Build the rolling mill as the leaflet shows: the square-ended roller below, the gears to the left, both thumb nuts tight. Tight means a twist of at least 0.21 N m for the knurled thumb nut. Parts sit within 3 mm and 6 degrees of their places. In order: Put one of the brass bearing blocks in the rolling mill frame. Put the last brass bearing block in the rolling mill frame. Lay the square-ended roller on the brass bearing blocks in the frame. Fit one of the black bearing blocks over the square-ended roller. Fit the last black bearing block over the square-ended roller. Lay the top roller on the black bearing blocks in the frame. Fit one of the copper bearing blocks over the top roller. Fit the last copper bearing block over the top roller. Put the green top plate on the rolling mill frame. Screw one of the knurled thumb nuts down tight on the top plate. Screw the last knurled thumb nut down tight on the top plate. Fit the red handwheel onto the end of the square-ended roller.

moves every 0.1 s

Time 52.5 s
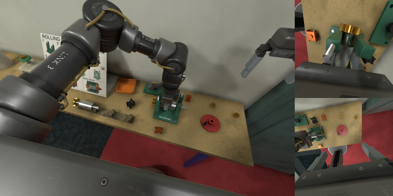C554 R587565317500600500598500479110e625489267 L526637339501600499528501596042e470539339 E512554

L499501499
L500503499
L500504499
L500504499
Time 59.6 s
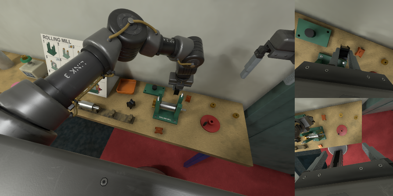C554 R588566317500600500598500479110e625490267 L542632365505597525599500483027e485542333 E512554

L500455496
L499457492500501501500
L499458487500502501500
L499456476500503500500
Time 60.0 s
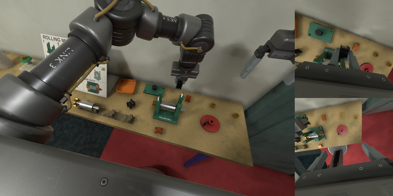C554 R587566317500600500598500479110e625490267 L542615360504597525598500482027e483530332 E512554

L498455467500504500500e490459492
L497458459500505500500e492455487
L496464455500505500500e494460486
L497475457500505500500e496467487
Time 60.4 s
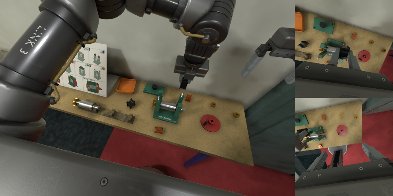C554 R587565317500600500598500479110e625489267 L541597344507596526597500475027e479512328 E512554

L497489464499504500500e500477489
L498507475
L499521487499501500500
L500528495
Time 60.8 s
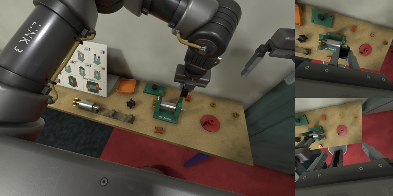C554 R587565317500600500598500479110e625489267 L540602335507597524596500472027e480509326 E512554

L500528499
L500523500
L500516499
L500508499
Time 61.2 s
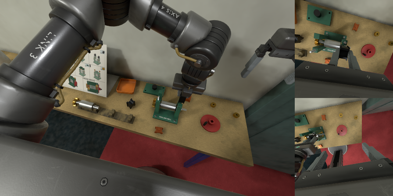C554 R587565317500600500598500479110e625489267 L540611335507597524596500472027e482516328 E512554

hold
hold
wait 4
L499502500
L499505501501501500500
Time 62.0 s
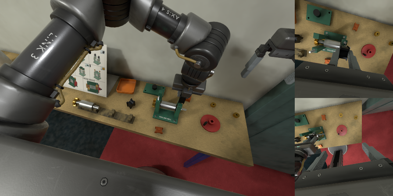C554 R587565317500600500598500479110e625489267 L540611335507597524596500472027e482516329 E512554

L500509501
L500511500500500499500
L500515500
L500519500499500498500
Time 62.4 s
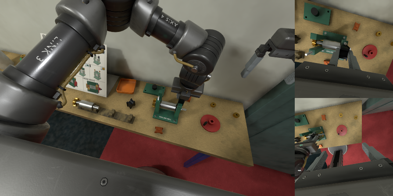C554 R587565317500600500598500479110e625489267 L540616335508597525596499471027e482520330 E512554

L500520499
L500518499500500498500
L500514499500500499500
L500512499
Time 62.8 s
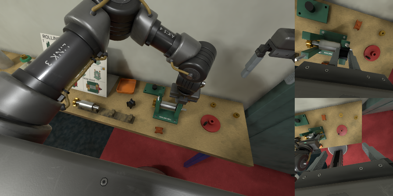C554 R588565317500600500598500479110e625489267 L541624335510597524596497471027e483526331 E512554

L500512500
L500511500500500501500e504505499
L500511500e507504497
L500510499501500502500e507505497
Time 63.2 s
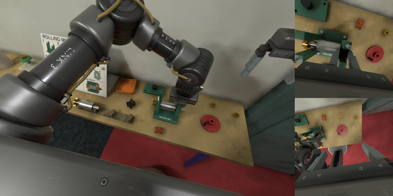C554 R588565317500600500598500479110e625489267 L541629335509597524596498472027e484529331 E512554

L500506499
L499501500
hold
hold
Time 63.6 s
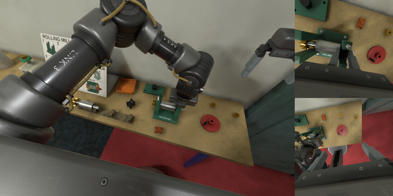C554 R587565317500600500598500479110e625489267 L540631335508597524596499471027e485530331 E512554

hold
L500500500500500500510
L500500500500500500509
hold
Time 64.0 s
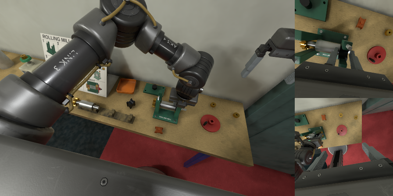C554 R587565317500600500598500479110e625489267 L541631336508597524596499471037e485530331 E512554

hold
L500498500
L500489499
L500477499
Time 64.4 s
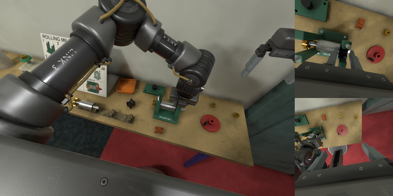C554 R587565317500600500598500479110e625489267 L541628335508597524596499471036e485529331 E512554

L499465500
L497458501
L489457502499502501500
L478462504497505501503
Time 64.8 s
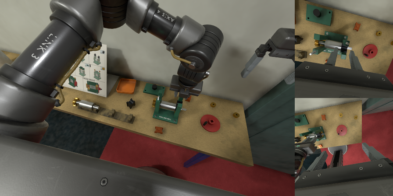C554 R587565317500600500598500479110e625489267 L538611336508597524595500470036e480518330 E512554

L460477509495509502500e456478511
L443490513494512503500e442486516
L435500514493514503500e436494517
L433502514493514503504
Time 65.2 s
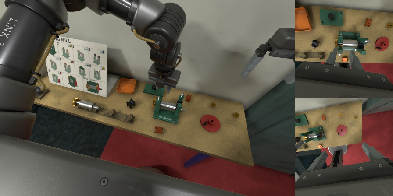C554 R588565317500600500598500479110e625489267 L515607341508599514588499453043e458511336 E512554

L433503514493514504500
L435504513494514505500
L438509512494513505500
L445515511495511505503e460505500
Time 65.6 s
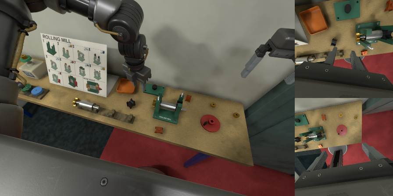C554 R588565317500600500598500479110e625489267 L488610346504600504578499437046e433513339 E512554

L457524509496509504500e473512502
L470531507498506503500
L483537504499504502500
L492539502
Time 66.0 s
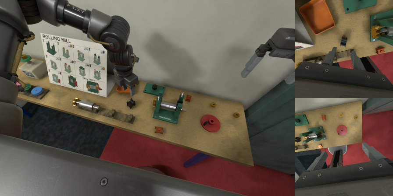C554 R588565317500600500598500479110e625489267 L477624349500600500572500431046e425520340 E512554

L497538500
L499534499500500500500
L500526500
L500517500
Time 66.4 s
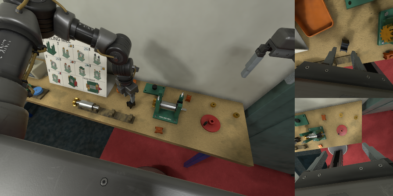C554 R588565317500600500598500479110e625489267 L476636349500600500572500431046e426531343 E512554

L500509500
hold
hold
hold
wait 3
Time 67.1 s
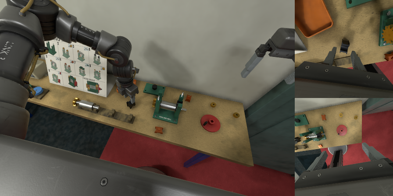C554 R588565317500600500598500479110e625489267 L476638349500600500572500431046e426532344 E512554

L501506499e504502501
L502512499
L502516500499500500500
L501515500e501516502
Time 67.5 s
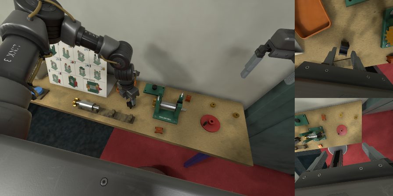C554 R587565317500600500598500479110e625489267 L477643349500600500572500431046e428535344 E512554

L500513500500500500500e498517502
L500510500e498515501
L500506500e500509500
Le499505500
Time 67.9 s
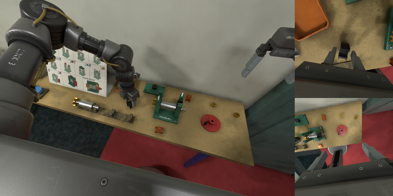C554 R588564317500600500598500479110e625489267 L477646349500600500572500431046e428540345 E512554

L500499500
L499500500500500500460
L499501499500500500460
L500499500500500500460
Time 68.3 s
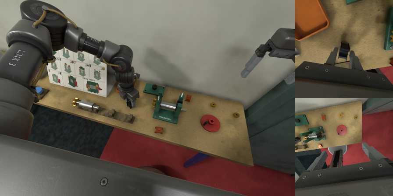C554 R588565317500600500598500479110e625489267 L477647349500600500572500431030e427541345 E512554

L500499500500500500462
hold
hold
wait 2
L500488500
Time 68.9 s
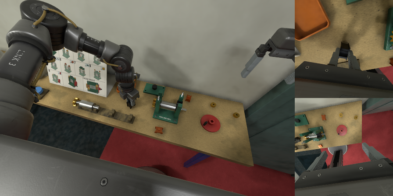C554 R588565317500600500598500479110e625489267 L477646349500600500572500431027e427541345 E512554

L501477500
L506466499500498500500
L511460497500496500500
L521456496500493500500
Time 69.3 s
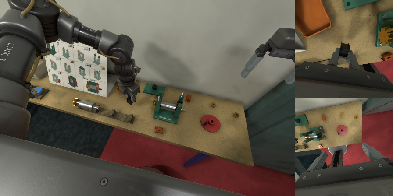C554 R588565317500600500598500479110e625489267 L478636348500600500574500432027e427533344 E512554

L532454495500489500500e525468495
L543454493500485501500e535470495
L549454492500483501500e540471493
L548457491500483500500e540474491
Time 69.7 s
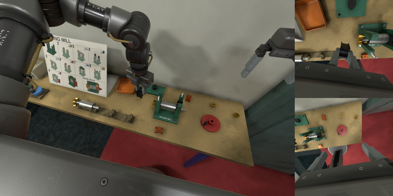C554 R588565317500600500598500479110e625489267 L492618346500600500584500446027e440521341 E512554

L546460492500484500500e537478490
L538466493500487500500e532482490
L531474495500489499500e527485490
L523490496500492499500
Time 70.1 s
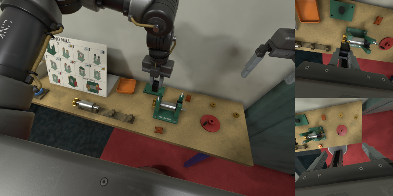C554 R587565317500600500598500479110e625489267 L512601343500600500594500467027e453512337 E512554

L515507498500495500500
L507518499500497500500
L502522500
L499520500
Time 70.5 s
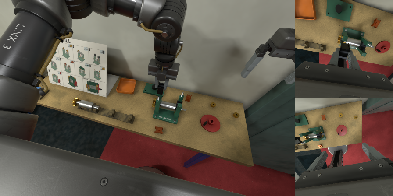C554 R587565317500600500598500479110e625489267 L516607342500600500596500472027e458517338 E512554

L499515499
L499508499
hold
hold
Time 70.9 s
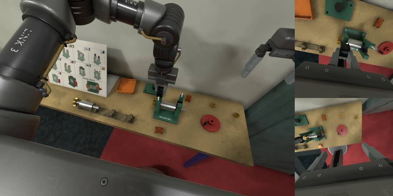C554 R588565317500600500598500479110e625489267 L516611342500600500596500472027e458520339 E512554

L500499500
hold
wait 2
L499502499
L499505499500501499500
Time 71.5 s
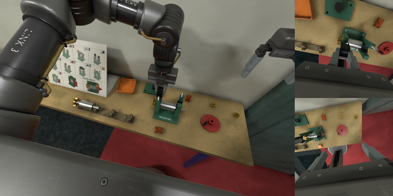C554 R587565317500600500598500479110e625489267 L515612342500600500596500472027e458520339 E512554

L499508499
L499511500500500500500
L499515500501500501500
L499519500501500502500
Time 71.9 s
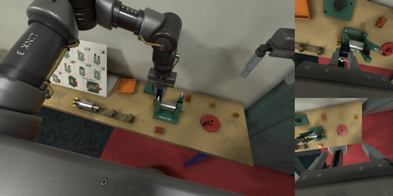C554 R588565317500600500598500479110e625489267 L515618342500600500596500471027e458523340 E512554

L499520500501500503500
L499518500
L499515500
L499512500
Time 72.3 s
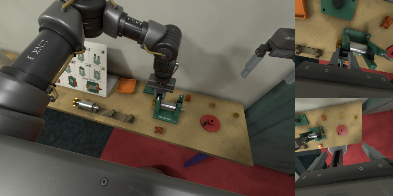C554 R587565317500600500598500479110e625489267 L515625342498600501596502472027e461529341 E512554

L499511500
L499511500
L499511500500500499500
L499510500500500498500
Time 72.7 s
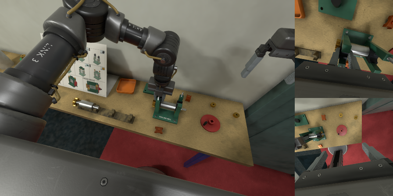C554 R587565317500600500598500479110e625489267 L515630342499600501596501472027e461532341 E512554

L499506500
hold
hold
L499500500500500500510
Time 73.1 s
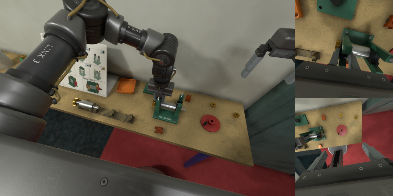C554 R587565317500600500598500479110e625489267 L515631342500600500596500471027e460534342 E512554

L499500500500500500509
hold
hold
L501498500
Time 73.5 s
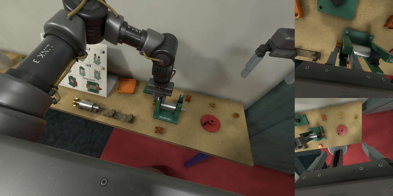C554 R588565317500600500598500479110e625489267 L515631342500600500596500471036e460534342 E512554

L501489500
L500478500
L499466499e495474496
L499458499500501500500e494468494
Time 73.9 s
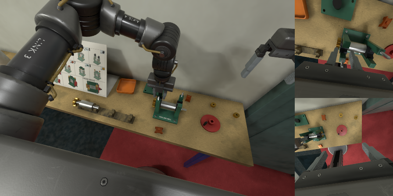C554 R587565317500600500598500479110e625489267 L515621342500600501596500471036e459528341 E512554

L495456500500503500500e490467493
L488458500499505500504
L473466501499512500500
L457478501500519500507
